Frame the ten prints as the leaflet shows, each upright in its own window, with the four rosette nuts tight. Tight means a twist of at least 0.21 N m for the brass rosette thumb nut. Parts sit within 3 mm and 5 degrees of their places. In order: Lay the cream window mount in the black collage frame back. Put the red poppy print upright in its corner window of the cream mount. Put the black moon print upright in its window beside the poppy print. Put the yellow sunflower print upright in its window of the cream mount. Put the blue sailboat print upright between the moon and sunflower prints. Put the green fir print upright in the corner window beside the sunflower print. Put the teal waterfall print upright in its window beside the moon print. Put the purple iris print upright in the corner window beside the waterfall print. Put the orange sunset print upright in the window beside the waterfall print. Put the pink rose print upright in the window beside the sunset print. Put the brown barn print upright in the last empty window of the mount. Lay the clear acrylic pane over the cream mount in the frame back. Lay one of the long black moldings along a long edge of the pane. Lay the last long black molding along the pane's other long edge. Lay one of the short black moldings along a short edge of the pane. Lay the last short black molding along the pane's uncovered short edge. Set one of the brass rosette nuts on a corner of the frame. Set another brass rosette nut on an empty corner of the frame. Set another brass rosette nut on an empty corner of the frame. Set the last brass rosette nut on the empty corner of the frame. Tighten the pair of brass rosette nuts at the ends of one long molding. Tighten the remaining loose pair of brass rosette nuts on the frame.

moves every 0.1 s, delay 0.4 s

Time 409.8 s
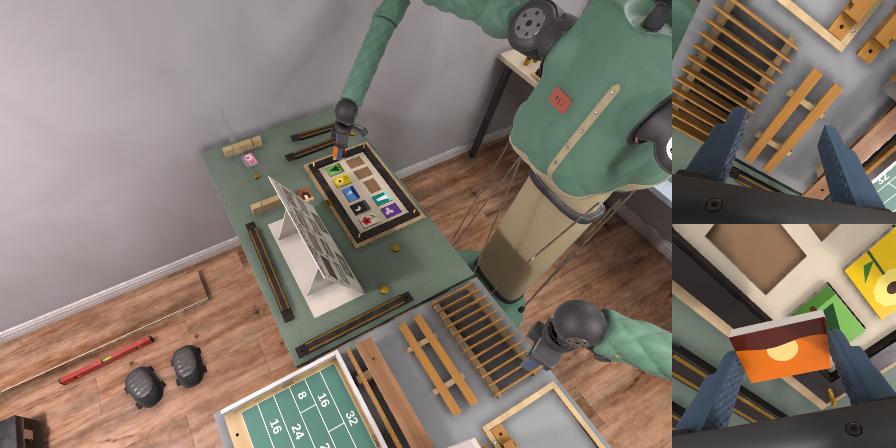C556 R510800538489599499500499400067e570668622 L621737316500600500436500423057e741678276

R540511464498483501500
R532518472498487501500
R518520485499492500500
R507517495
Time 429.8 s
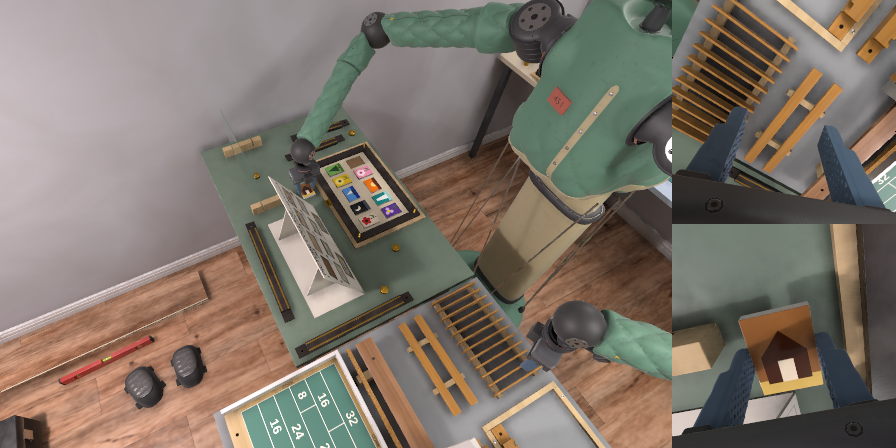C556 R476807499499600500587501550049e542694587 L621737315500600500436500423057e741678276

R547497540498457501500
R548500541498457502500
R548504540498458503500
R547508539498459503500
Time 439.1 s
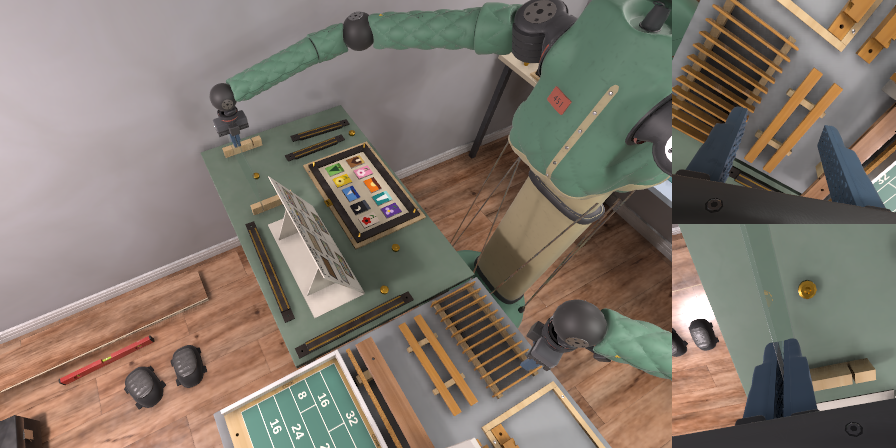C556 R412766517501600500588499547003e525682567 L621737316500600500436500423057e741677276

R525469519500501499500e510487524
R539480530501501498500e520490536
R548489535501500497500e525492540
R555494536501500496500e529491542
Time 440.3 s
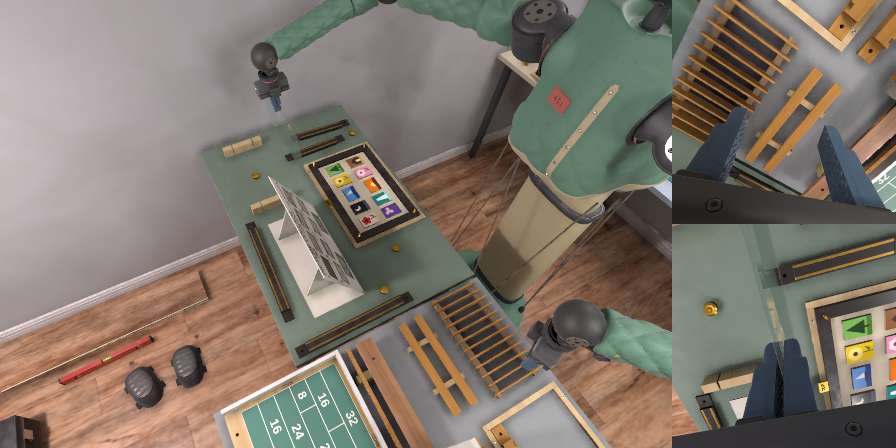C556 R453744541508600504588491546003e550664607 L621737316500600500436500423057e741677276

R565502490502500495500
R564503483502500495500
R561503477502500496500
R559504472502500496500
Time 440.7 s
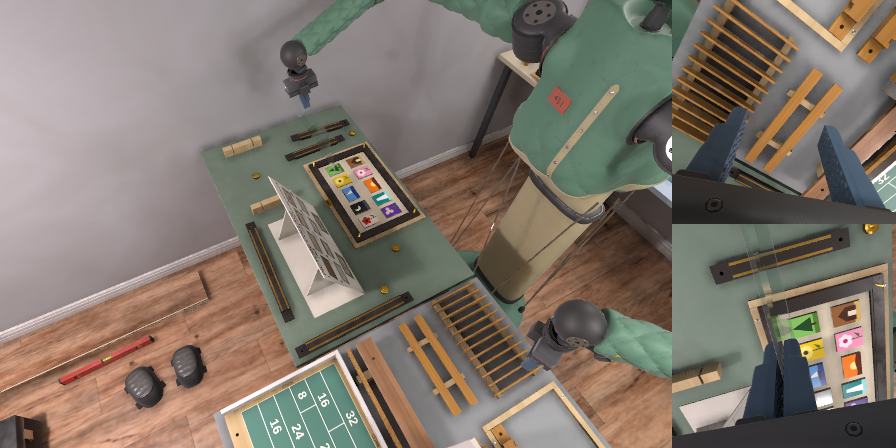C556 R480744544514599507588485545003e564658619 L621737316500600500436500423057e741678276

R556505468501500495500
R554506464501500495500
R552506461501500496500
R549506458501500496500
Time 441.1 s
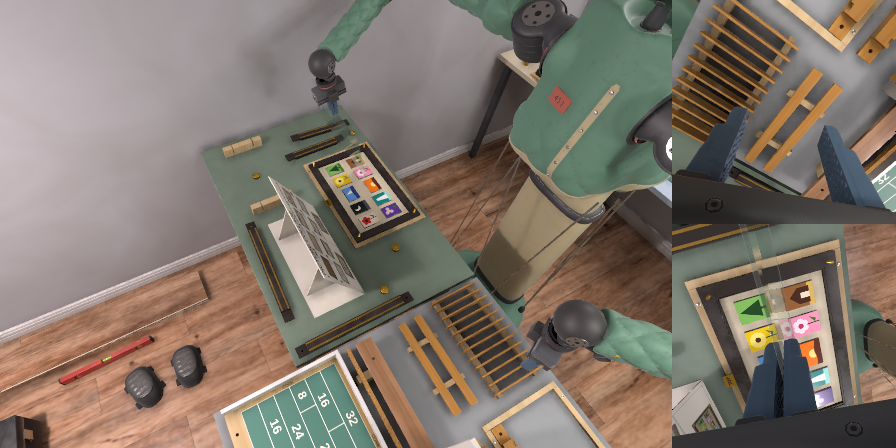C556 R506746537519598509587478544003e572654625 L621737316500600500436500423057e741678276

R546508457501500496500e475519481
R535517464501500497500e474521479
R524526475e478521480
R514527487e485517486
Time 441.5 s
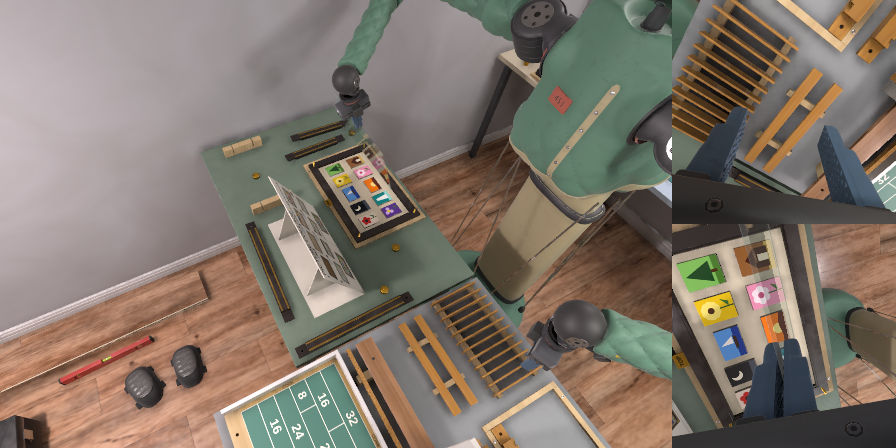C556 R528749522525596511586473544003e570657623 L621737316500600500436500423057e741678276

R506519496
R502509500
hold
hold
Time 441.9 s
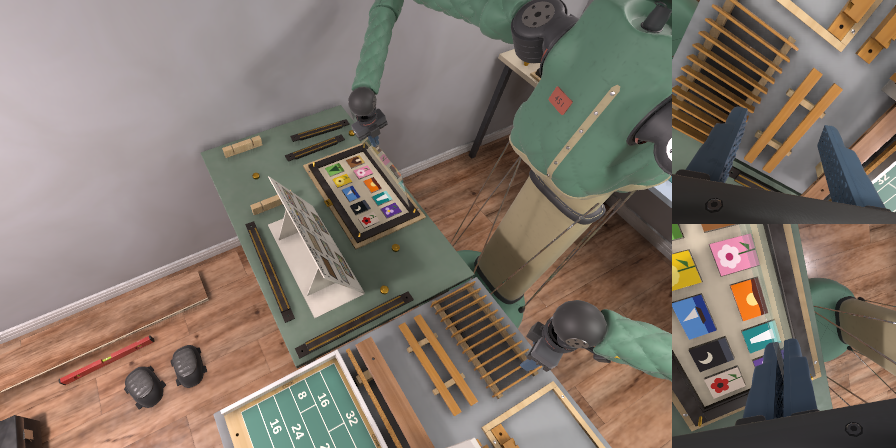C556 R541758508528595512585470543003e562664617 L621737315500600500436500423057e741678276

R501498501
hold
R501498500501500499500
R501501501
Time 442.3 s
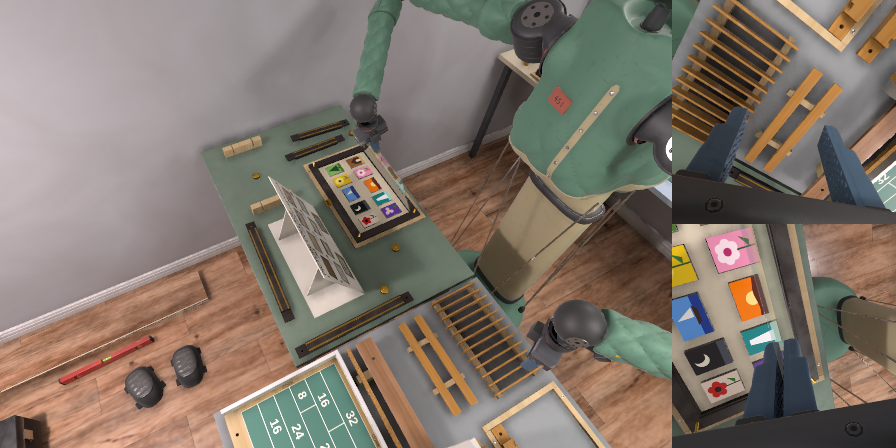C556 R541762508528595512585470543003e560666615 L621737316500600500436500423057e741678276

R502506502
R503507504500499500500
R504504505
R504501504
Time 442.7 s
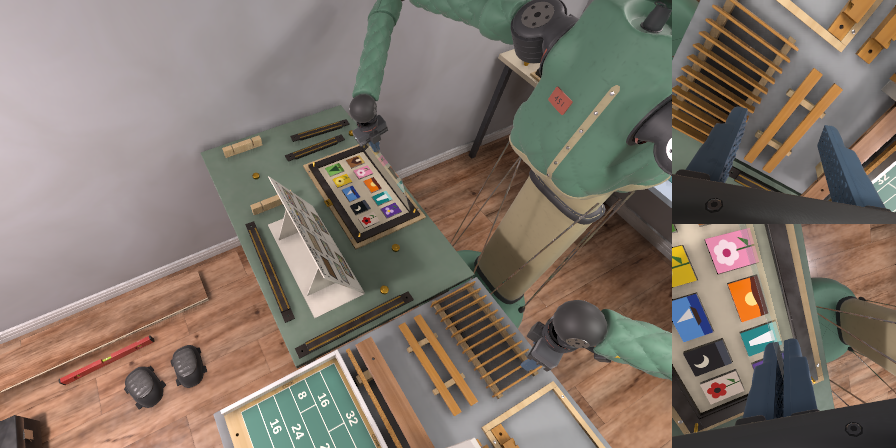C556 R541762508529595513585469543003e560666615 L621737316500600500436500423057e741678276

R504500500501500500500
R503500498502500500500
hold
hold
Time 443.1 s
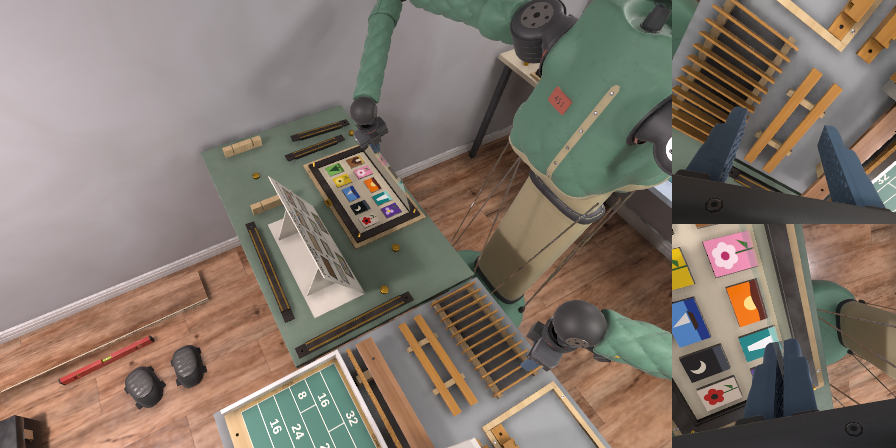C556 R542765510528595513584469544003e560667615 L621737316500600500436500423057e741678276

hold
hold
R502499501501500500527
hold
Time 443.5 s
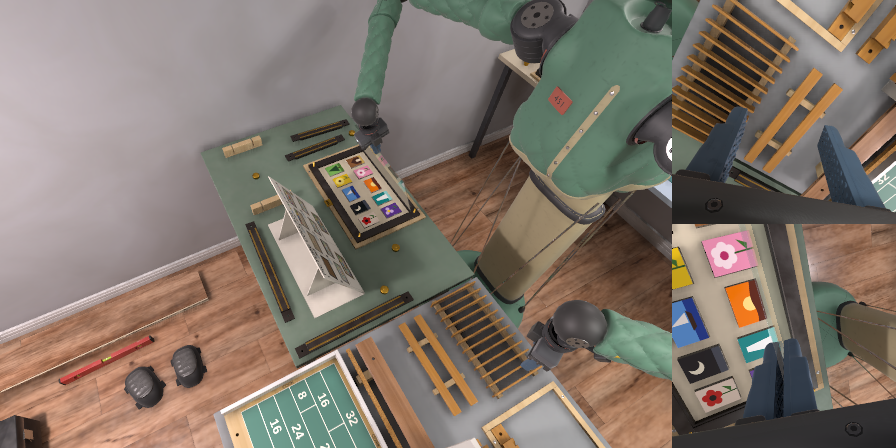C556 R542766509528595514584469544003e560668615 L621737316500600500436500423057e741678276

hold
hold
hold
hold
R496501498
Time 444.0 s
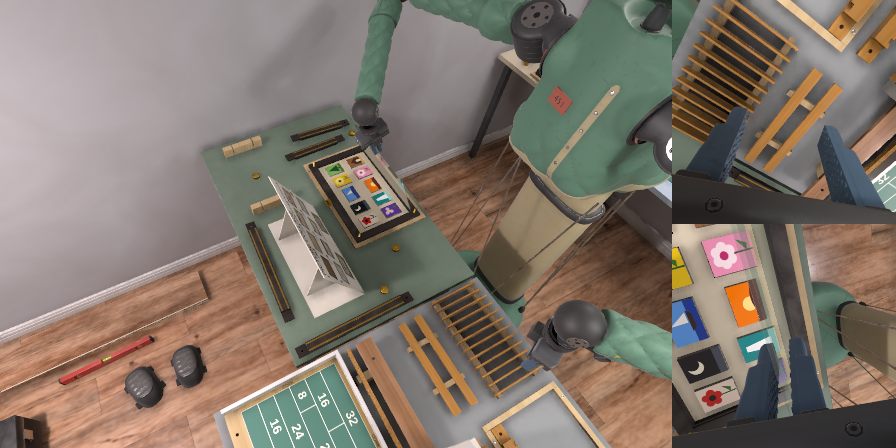C556 R543766509528595514584469544021e560668615 L621737316500600500436500423057e741678276

R488504493
R479510488
R471516484
R467523483
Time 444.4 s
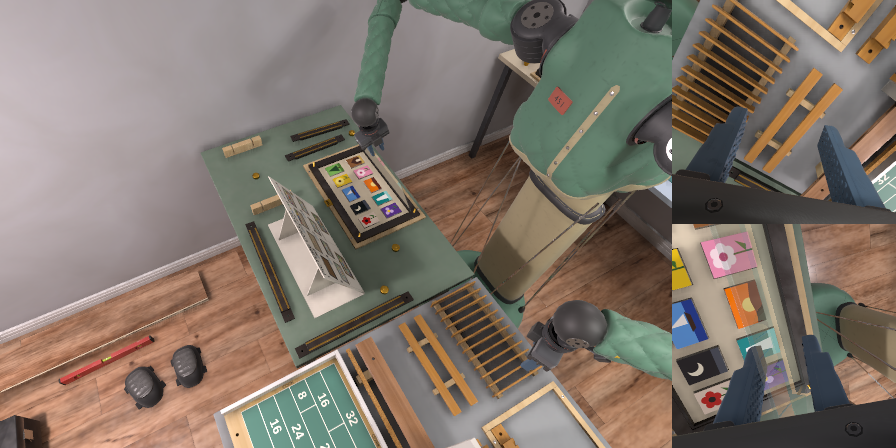C556 R542766509528595515584469544030e560668614 L621737316500600500436500423057e741678276

R468526484
R470530485
R473532486e481521473
R476534487e482520473
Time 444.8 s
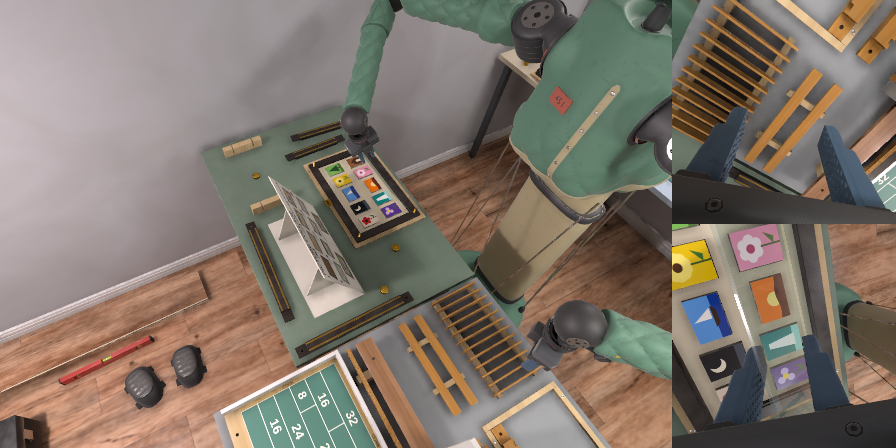C556 R532772503528595515584468544030e554673609 L621737316500600500436500423057e741678276

R478537489
R482538491
R486537493
R490532495
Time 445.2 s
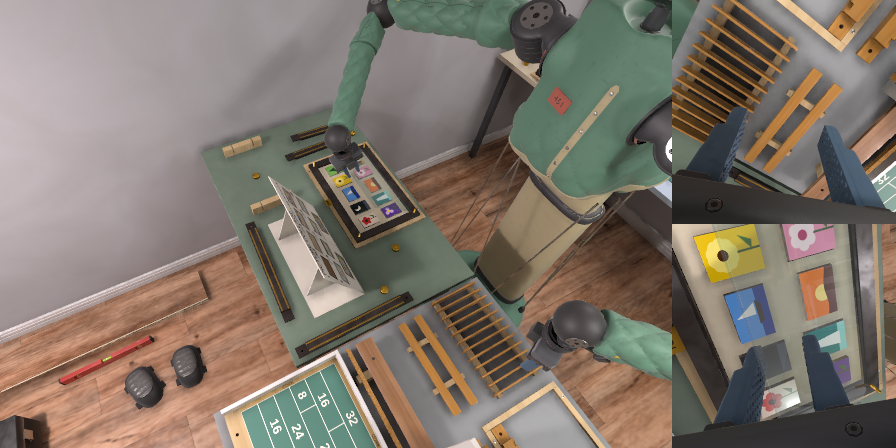C556 R519785497528595515584468544030e547682599 L621737316500600500436500423057e741678276

R493524497
R496518499
R497515499
R497511498
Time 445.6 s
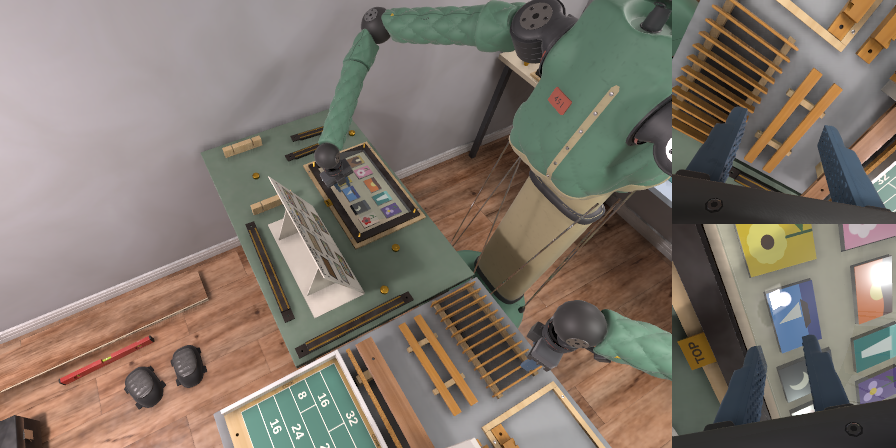C556 R512801493528595515584468544030e542690589 L621737315500600500436500423057e741678276

R495503497
R495497498
hold
hold
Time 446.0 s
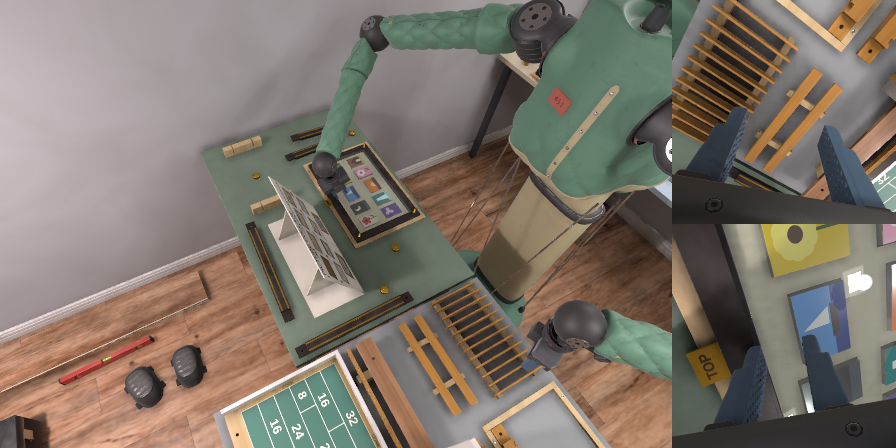C556 R510809492528595515584468544030e541695585 L621737316500600500436500423057e741678276

R501499501
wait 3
R500500502
hold
hold
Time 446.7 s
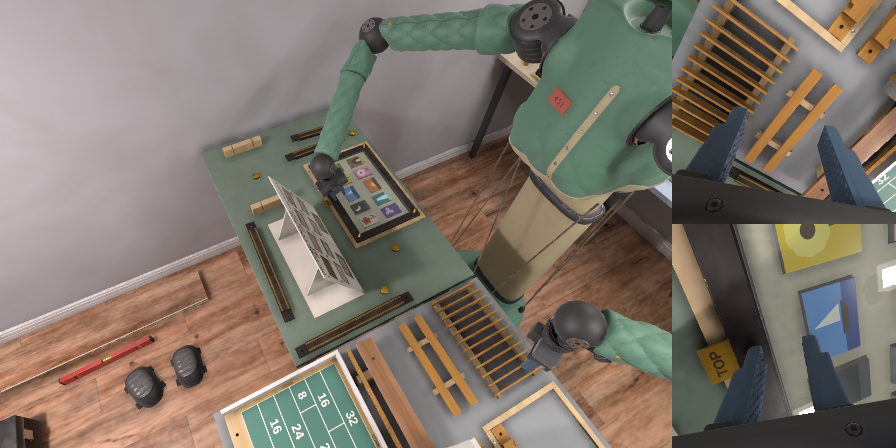C556 R508809491528595515584469544030e540696583 L621737315500600500436500423057e741678276

hold
R501490501
R501480498499500500500e497491501
R502469485498495501500
R504465470496490501530
R506467454494485501500
